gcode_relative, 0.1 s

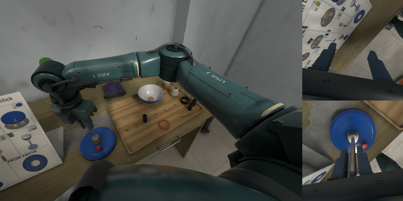R 408 100 144, 1 0 -100, -55 -84 -1, 19. L 381 361 300, 1 0 -100, -86 -52 -1, 64. Base. Head -22 45. Camera 105 -30 506, 66 -26 -71, -37 -93 0

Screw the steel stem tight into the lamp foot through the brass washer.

T1 G91 G1 X0.0 Y0.0 Z0.0 A-0.3 B-0.1 C12.0 S18.5
